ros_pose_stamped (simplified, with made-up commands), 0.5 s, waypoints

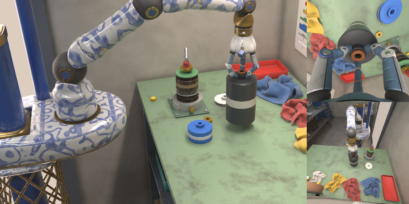R 647 -24 226, 0 1 -100, -58 81 0, 32, tips 0 -24 145, 21 13 146, -20 12 146. Base. Camera 115 -1351 926, 14 86 -49, 98 -19 -7
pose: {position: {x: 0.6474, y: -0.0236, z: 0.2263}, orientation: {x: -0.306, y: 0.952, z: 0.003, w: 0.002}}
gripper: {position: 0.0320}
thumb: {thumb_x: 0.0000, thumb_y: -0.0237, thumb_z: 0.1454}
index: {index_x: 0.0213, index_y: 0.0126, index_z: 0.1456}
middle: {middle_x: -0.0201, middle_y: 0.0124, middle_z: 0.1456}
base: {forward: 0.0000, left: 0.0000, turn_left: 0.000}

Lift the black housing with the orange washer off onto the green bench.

pose: {position: {x: 0.6509, y: -0.0319, z: 0.1856}, orientation: {x: -0.305, y: 0.952, z: 0.001, w: 0.005}}
gripper: {position: 0.0196}
thumb: {thumb_x: 0.0000, thumb_y: -0.0249, thumb_z: 0.1454}
index: {index_x: 0.0214, index_y: 0.0126, index_z: 0.1466}
middle: {middle_x: -0.0212, middle_y: 0.0124, middle_z: 0.1457}
base: {forward: 0.0000, left: 0.0001, turn_left: 0.000}
